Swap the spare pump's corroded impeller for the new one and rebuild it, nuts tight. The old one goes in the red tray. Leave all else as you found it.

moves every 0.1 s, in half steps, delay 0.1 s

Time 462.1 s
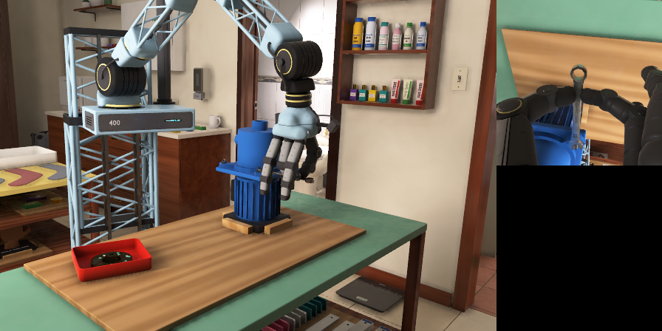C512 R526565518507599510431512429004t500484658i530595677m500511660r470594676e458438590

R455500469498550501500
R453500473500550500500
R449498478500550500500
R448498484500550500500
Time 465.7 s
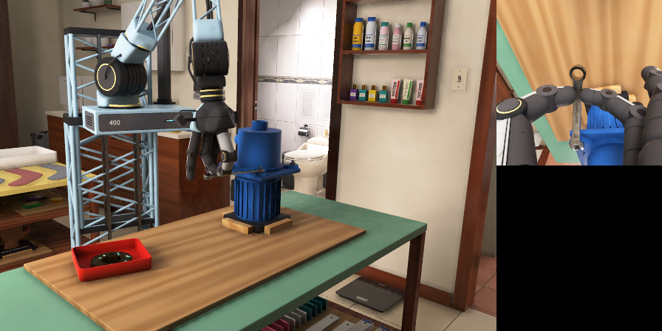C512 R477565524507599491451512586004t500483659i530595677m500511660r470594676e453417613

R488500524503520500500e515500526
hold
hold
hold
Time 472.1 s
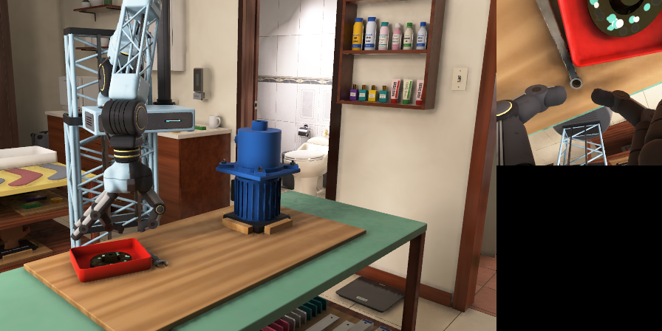C512 R425600519502600500404502473032t500471658i530623658m500526660r470625657e430430576

R504526505501496502500
R502532503
R501532504
R500526503500498500500
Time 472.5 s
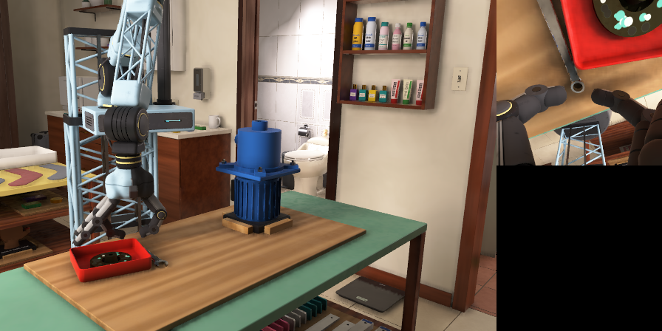C512 R426605520501600501404501472032t500471658i530623658m500526660r470625657e431433574

R500520503
R500514500
Ri500502498
R500508500
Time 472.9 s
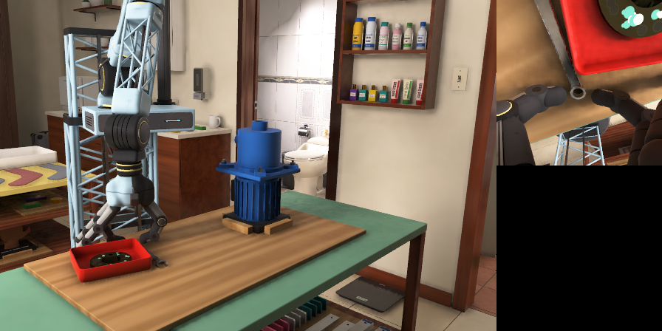C512 R426609520501600501404501471031t500471658i530623658m500526659r470625657e431436572

hold
Ri500505495m500501502
Rt500502501i500502498m500500502
Rt500505500i500501499m500496501
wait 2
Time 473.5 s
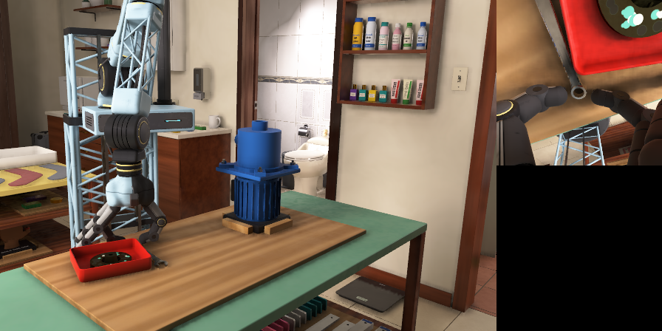C512 R426609520501600501404501471028t500473657i530624658m500525659r470625657e431436572

R501508502t500503501m500497502
Rm500497502
Rt500502501
Rt500503500m500496501
Rt500504500m500496501
Rm500496501
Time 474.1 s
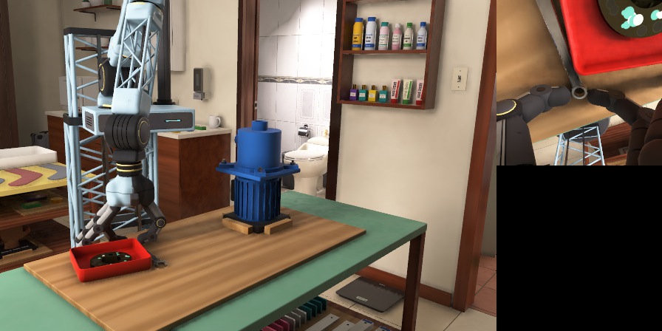C512 R426609520501600501404501471020t500477657i530623658m500520659r470625657e431436572

Rt500503501m500496501
Rt500499500m500499500
Rt500502499i500499501m500496498r500498502
Rt500504497i500495504m500492496r500494505
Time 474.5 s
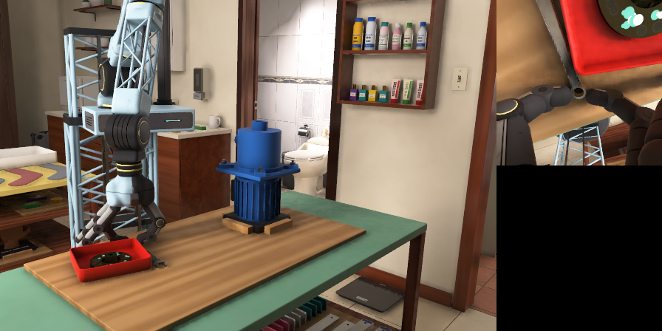C512 R426609520501600501404501471016t500478657i530623658m500518659r470625657e431436572

Rt500505498i500491507m500491496r500491507
R500504500t500506498m500491497r500492507
R500500500i500492506r500492506
R502496503i500492506m500491497r500492506
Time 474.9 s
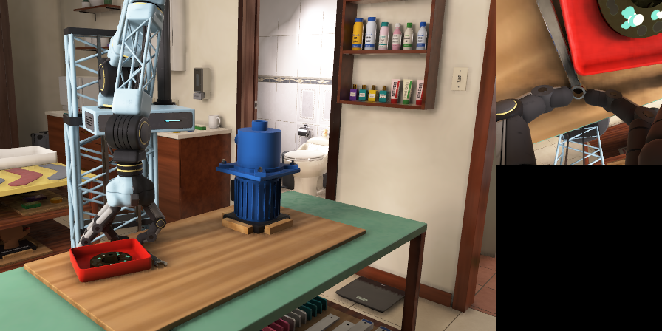C512 R426609520500600500404501471014t500479657i530622660m500516658r470616664e431436572

R508494504t500507497i500492506m500490496r500492505
R523496510t500507497i500492506r500492505
R539498519t500506498i500492506m500491497r500493504
R550500523t500507497i500492506m500490495r500492504
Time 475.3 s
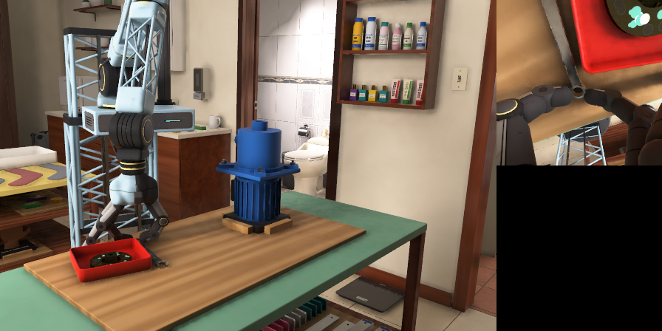C512 R429608521501600501404501471013t500479657i530617663m500516659r470607670e433435573

R552502523m500490495r500493504
R556502521t500507497i500492505m500489494r500492505
R558504521i500492505r500492505
R558506524i500492505r500492505
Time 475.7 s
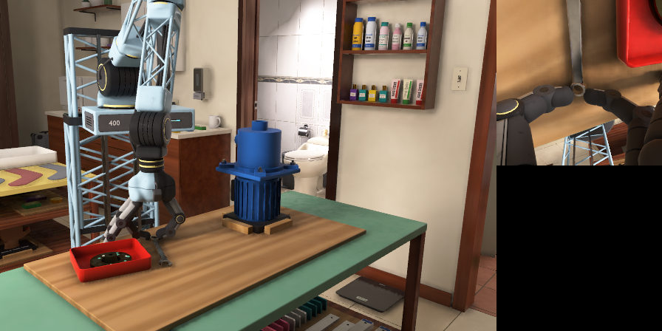C512 R439607526499600500404499471012t500480657i530612667m500516660r470611668e440435578

R556506525t500507497i500492505r500492505
R553506525
R555506524
R554506525
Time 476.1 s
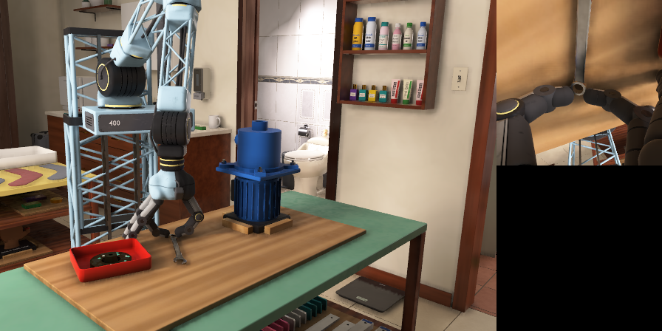C512 R450607531498600500404499471011t500481658i530611668m500516660r470611668e448435584

R553506525
R542508519
R530510513i500492505m500489494r500492505
hold
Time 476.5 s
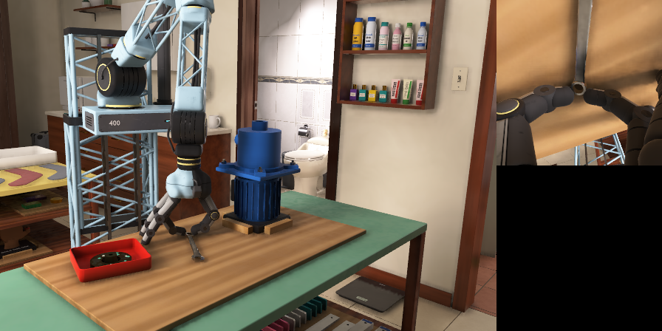C512 R459607534498600500404498471011t500481658i530610668m500516660r470611668e455436589

hold
hold
R504508502t500505498i500494504m500491496r500494504
Rt500502499i500498501m500497499r500498501
R504506502t500499500i500499500m500501500r500499500
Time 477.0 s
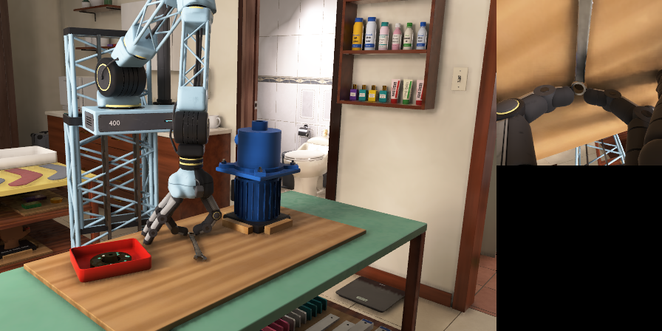C512 R460607535498600500404498471011t500481657i530611668m500516660r470611668e456436590

R501504502i500499500r500499500
R501502502t500498500
R500498500t500498500i500498502m500501500r500498501
R500488500t500496500i500498502m500503500
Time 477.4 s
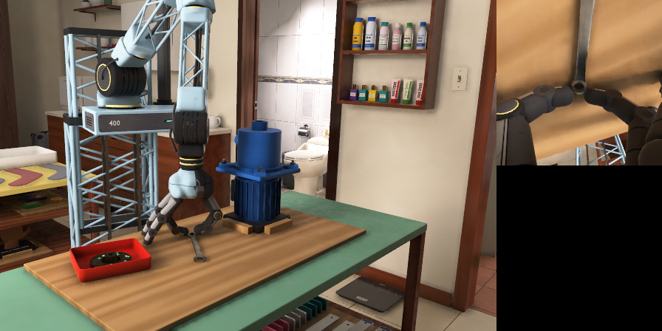C512 R460607535499600500404499471013t500480657i530613666m500517660r470613666e455436589

R504476495502498496500t500493500i500502499m500507500r500502499
R525468469502480496500t500492500i500507495m500509500r500507496
R547470443500460497500i500510492r500509494
R556480428500450500500i500509493r500508493
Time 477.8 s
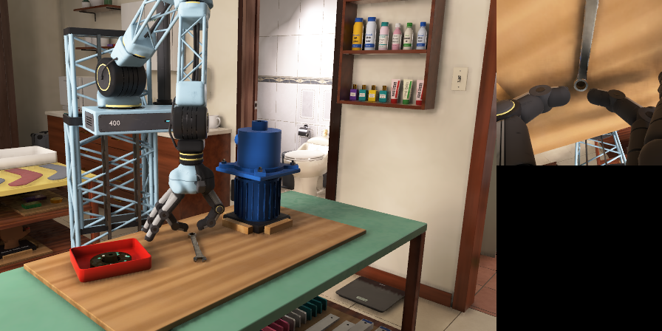C512 R462603533501600501406501465024t500475657i530614665m500522660r470615665e453433590

R553492433500450500500i500506495r500505495
R532498459500468500500t500499501r500503497
R511500484i500501499r500505496
R500500500i500501499r500505496
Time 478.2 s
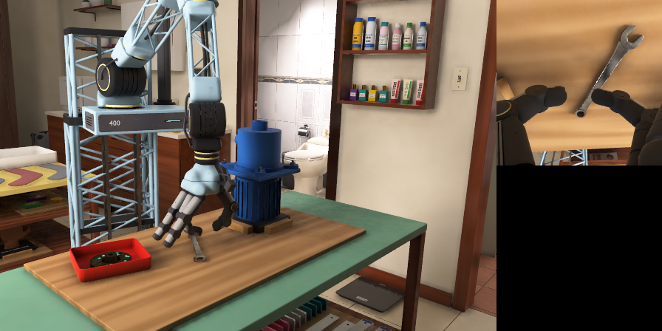C512 R472601520500600502422502438032t500471657i530623658m500526660r470619662e454438586

R500498500499500498500r500505496
hold
hold
R489500506500514500500t500502500m500498500
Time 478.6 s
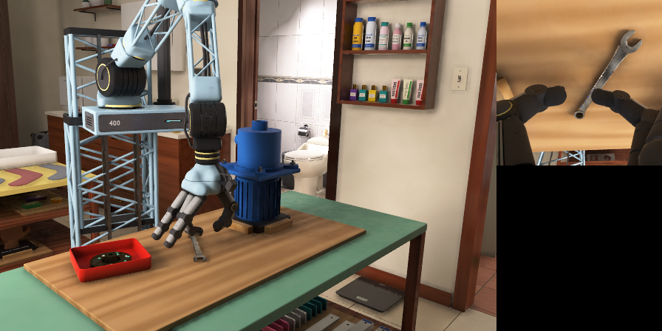C512 R472600520501600502422502437032t500471658i530624657m500527660r470624658e453438586

R477502510500530500500t500501500m500499500
R464500515500544500500t500504498i500498502m500493497r500498502
R458500517499552498500t500501500i500501500m500499500r500500499
R464498515499544498500m500499500
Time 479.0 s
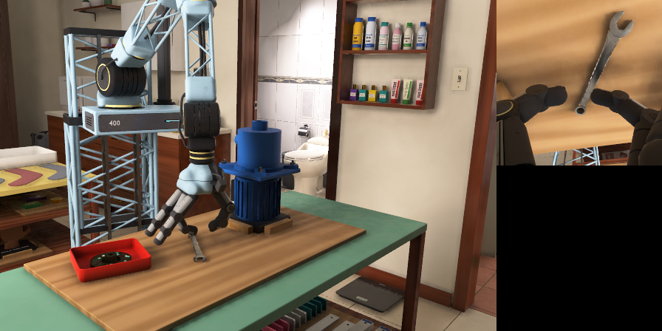C512 R468601522501600501412502453029t500472658i530624657m500525660r470624657e453437587

R474498509500530500500t500505498i500498501m500493497r500498502
Rt500501500i500500499m500500501r500503497
R497502502501504502500t500501500i500501499m500499500r500504496
Rt500505499i500501499m500494499r500501499
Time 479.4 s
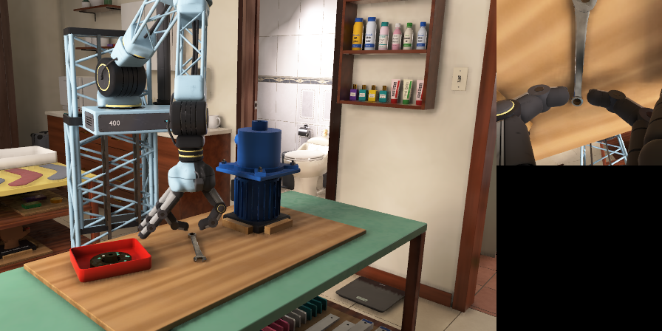C512 R463600524502600501403502474021t500475657i530620661m500519658r470621661e453435588

Rt500500501i500505496m500502501r500505496
Rr500505496
R500506500m500505502
R500514503i500504496
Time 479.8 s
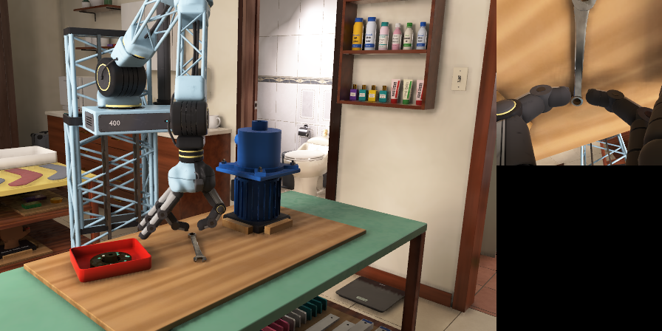C512 R462600524502600501403502475021t500476657i530621660m500520659r470623658e453435588

R500524503
R500530503
R500530503499498498500i500504496
R500526503i500503497
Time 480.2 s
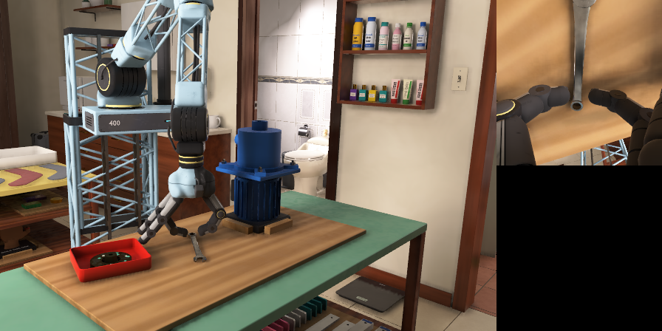C512 R462605525501600501403502475024t500475658i530622660m500522660r470623658e454438586

R498518501
R500512500i500499500
R500510500
Rr500502498
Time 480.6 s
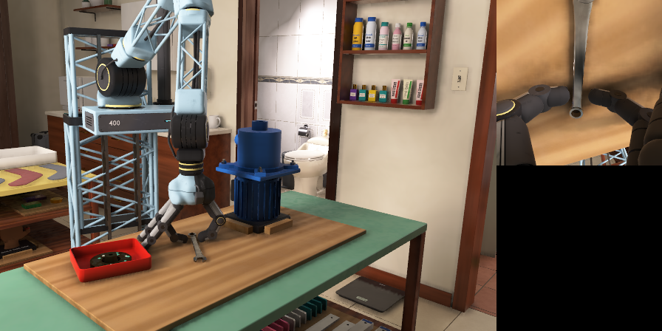C512 R462608525501600500403501474024t500475658i530622660m500523659r470623658e454440584

R500508500502500499500
Ri500501499r500503497
Ri500505495r500502498
Rt500501500m500499501
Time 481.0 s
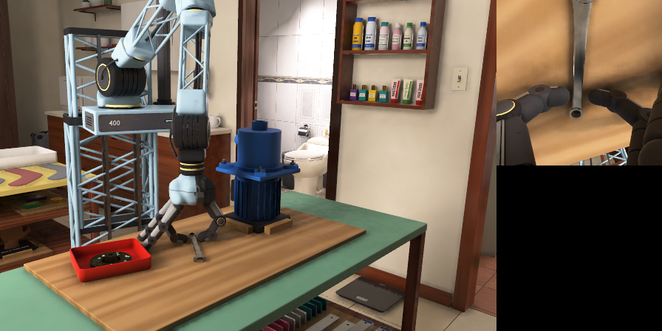C512 R462609525500600500403500474024t500475657i530620661m500522659r470623658e455440585

Rt500505501i500504496m500496501
hold
Rm500496501
Rt500503500m500496500r500502498
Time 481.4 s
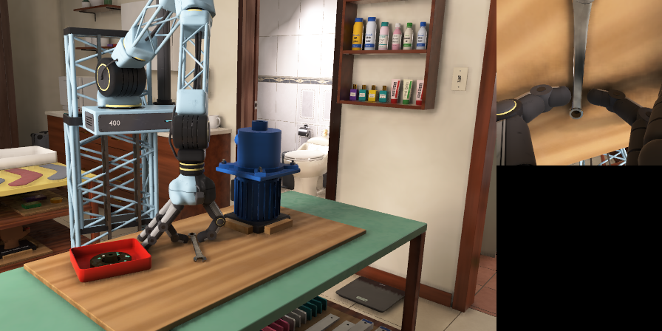C512 R462609525501600500403501474019t500478658i530621660m500520659r470623659e455440585

Rt500503500m500496500
Rt500503500m500496500
Rm500496501
Rt500503501m500496501
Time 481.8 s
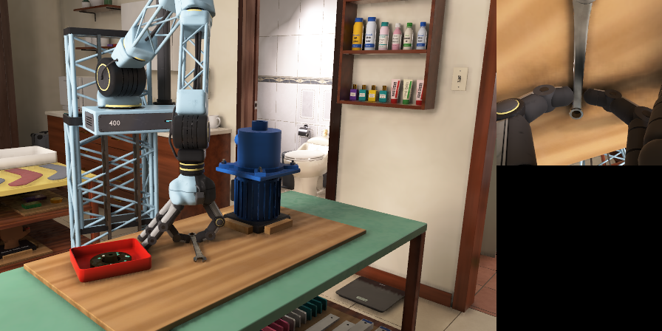C512 R462609525501600500403501474011t500481657i530621660m500516659r470623659e455440585

Rt500503501m500496501
Rt500500501m500499501
R500508503t500501499i500503498m500497498r500501499
Ri500501500m500496498r500498501
R500504503t500503499i500498501m500495498r500497502
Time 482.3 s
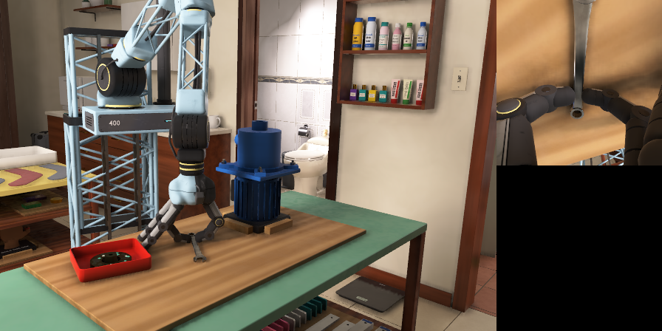C512 R462608525501600500403501474007t500482658i530621660m500513660r470623659e455440585

R500502503i500496503r500496503
R501502502i500496503m500496499
hold
R503500500
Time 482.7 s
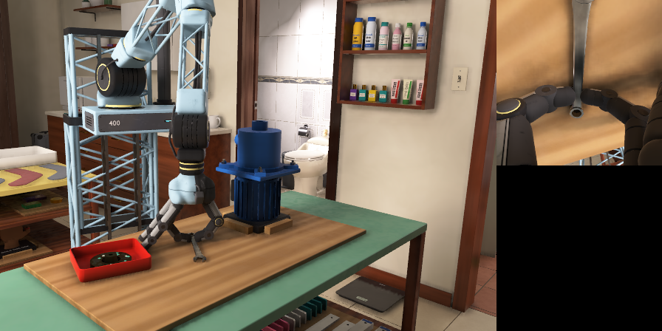C512 R462608525500600500403500474005t500483657i530618662m500512659r470619662e455440585

R502496503t500502499r500499500
R501486502
R501478502
R500470500t500503498i500502499m500495497r500502498
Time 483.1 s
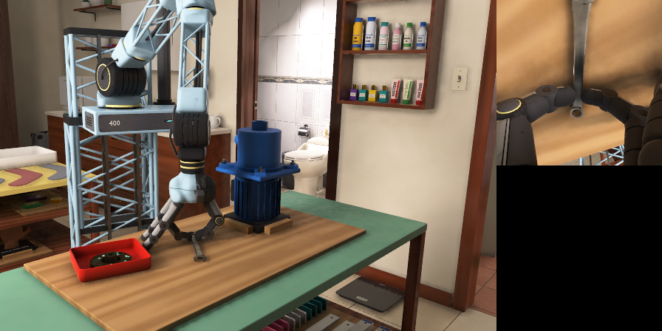C512 R462607525500600500403500474005t500483658i530615665m500512660r470614666e455439586

R500468500t500504498i500502499m500494497r500503498
R500474500
R500482500t500505497i500498501m500492496r500502498
R499492498t500506497i500498502m500491496r500499500
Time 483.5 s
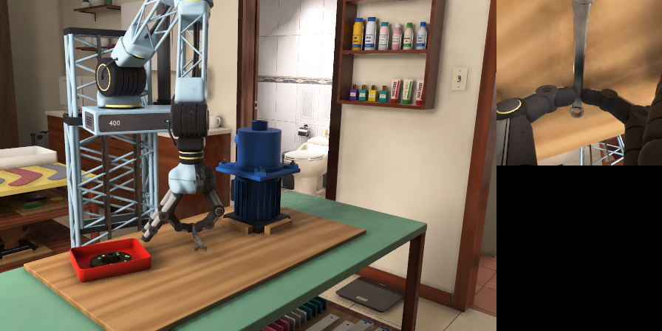C512 R462601525502600500403502474005t500483658i530615665m500511660r470613667e453435588

hold
Rt500507497i500499500m500490495r500493504
Rt500508496i500498501m500489494r500492505
R502498499500498500500t500507496i500495503r500492505
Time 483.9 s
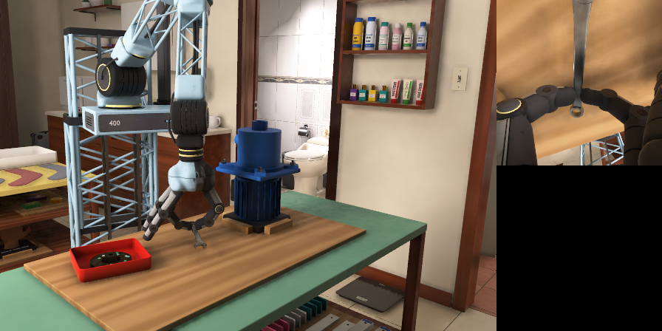C512 R462600525502600501403502474004t500483658i530612668m500511660r470611667e453434589

R511500494500492500500i500492505m500490494r500492505
R522502489498482501500m500490495r500492504
R530504480498468501500t500506496i500494503m500491495
R537504470497460502500i500496502r500496502
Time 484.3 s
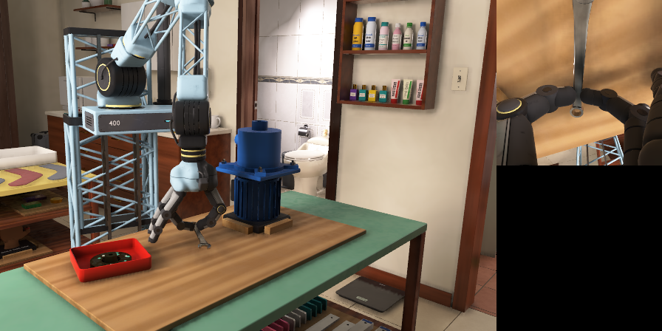C512 R464600524501600500405501468004t500484658i530604672m500511660r470601674e454435589

R535504459497456502500i500497501r500496502
R531502455497454502500i500496502
R521500447497454502500i500496502
R514496442496456501500i500496502
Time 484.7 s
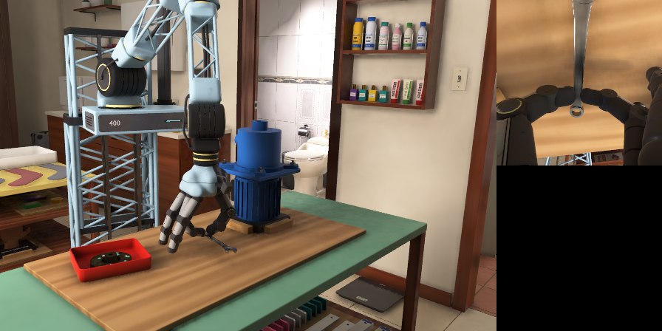C512 R471601516499600499420499440004t500484658i530600674m500511660r470596676e455440585

R509496438497456500500
R503496433497454500500
R499494431496454501500
R499494431496456501500
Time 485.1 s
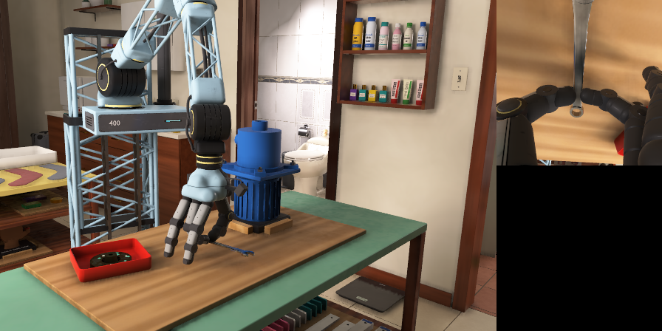C512 R473600503499600497443497418004t500484658i530596676m500511660r470595676e452444579

R500494430496456501500
R499494428496454498500
R498494430496454498500
R497494430494456499500
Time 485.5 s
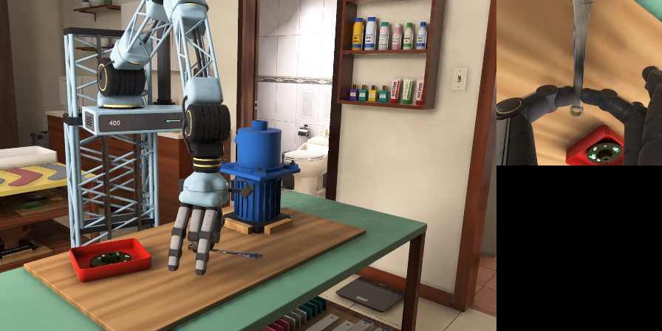C512 R473599488500600494474495404004t500484658i530596676m500511660r470595676e446449571

R499494431494456499500
R496496431496456498500
R491498432496456498500
R487504432496456498500
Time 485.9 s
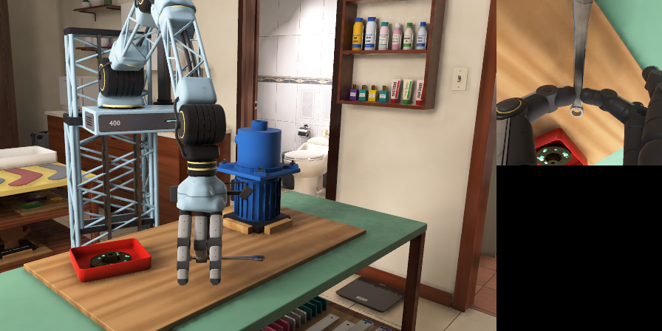C512 R473598473502600492506492401004t500484658i530596676m500511660r470595676e439455562

R485506434496456498500
R478508434496456498500
R474512435498456497500
R471516437496458495500
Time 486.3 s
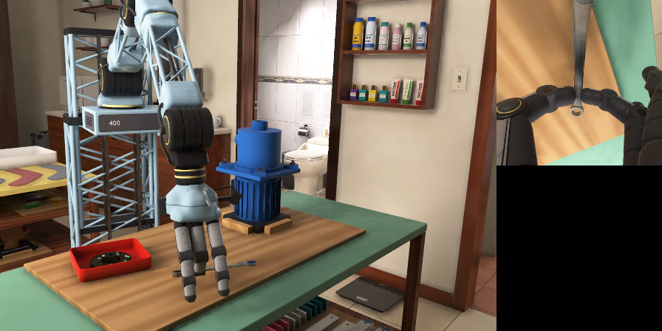C512 R470599459506599491538490408004t500484658i530596676m500511660r470595676e430464554

R468520444496462495500
R473520453498468497500
R479522466499476498500
R487524475499482498500
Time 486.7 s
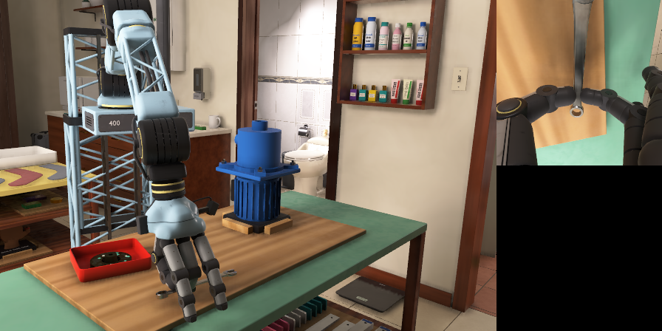C512 R463603448510599492561488422004t500484658i530596676m500511660r470595676e421476546

R492520486
R496514495
R500508500497500500500
hold
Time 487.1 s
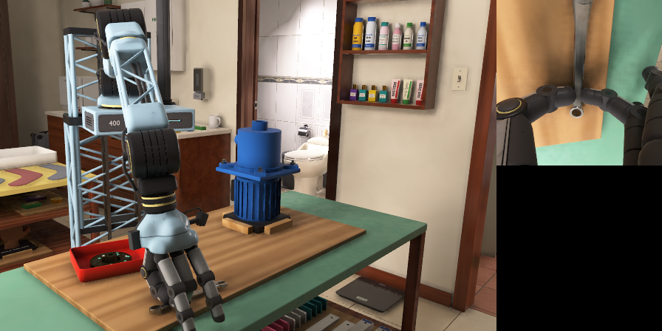C512 R461608444511599493568487427004t500484658i530596676m500511660r470595676e418482544

Rt500505498i500499500m500492496
Rt500503498i500503498m500495497r500504498
Rt500502499i500504498m500496498
Rt500501499i500502499m500498499r500501499
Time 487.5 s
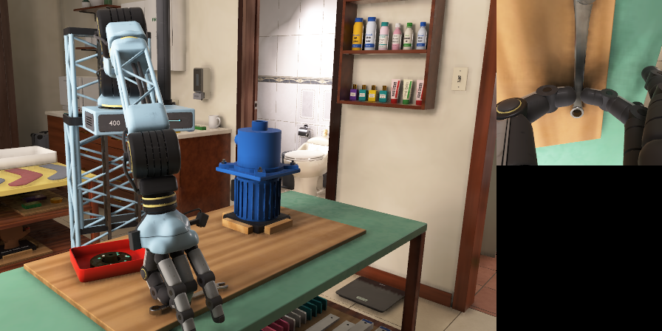C512 R461608444511599492568486428004t500484658i530596676m500512660r470595676e419481544

R500500500t500499500i500498501m500500499r500498501
R500498500m500500499
Rt500498500i500498501m500501500
R500496500t500498500m500502500
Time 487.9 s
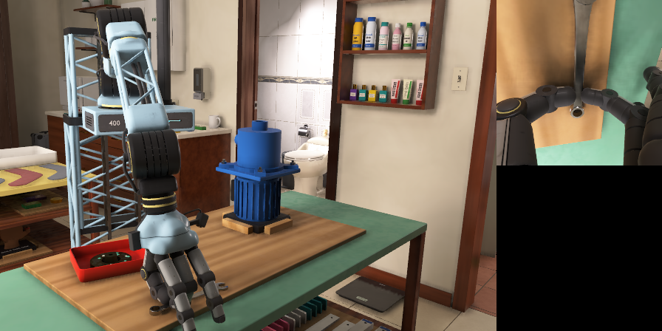C512 R461608444511599492568486428005t500483658i530597675m500512660r470596676e418481544

R500494500t500496500i500502500m500504500r500501499
R500484500t500494500i500514492m500508500r500515492
R500470503501500502500t500491500i500519489m500510500r500519489
R500444507502500503500t500489500i500520487m500512500r500522486
